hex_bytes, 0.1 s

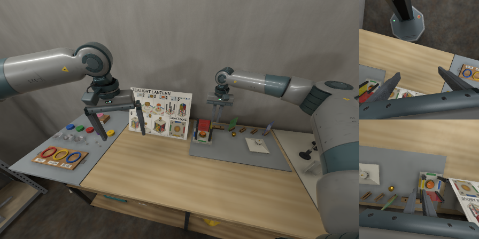R 209 455 571, 0 100 1, -98 0 22, 18. L -208 332 333, 0 100 0, -98 0 -21, 128. Base. Camera 614, 0 62 78, 100 0 0

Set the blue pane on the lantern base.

79B70480A81D7FC894D6B800800800800800800000800800800
